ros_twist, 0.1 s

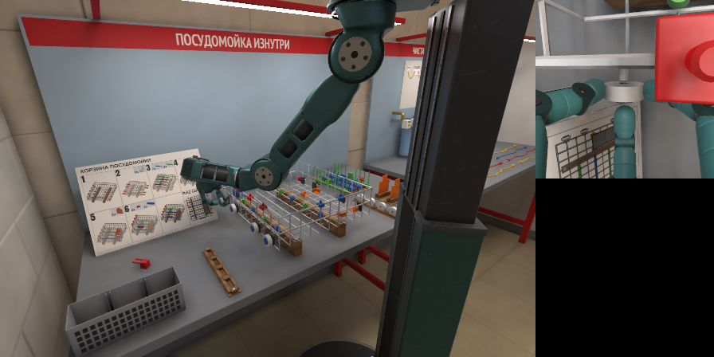R 549 -215 76, -5 -40 -91, -22 90 -38, 23, tips 0 -27 152, 22 13 152, -7 4 146. Base. Camera 111 631 505, 25 -91 -34, -97 -25 -4

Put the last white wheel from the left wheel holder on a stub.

twist: {linear: {x: -0.010, y: -0.006, z: -0.005}, angular: {x: 0.00, y: 0.00, z: 0.00}}
gripper: {position: 0.008}
thumb: {thumb_x: 0.000, thumb_y: 0.000, thumb_z: 0.000}
index: {index_x: 0.000, index_y: 0.000, index_z: 0.000}
middle: {middle_x: 0.000, middle_y: 0.000, middle_z: 0.000}
cmd_vel: {linear: {x: 0.000, y: 0.000}, angular: {z: 0.00}}
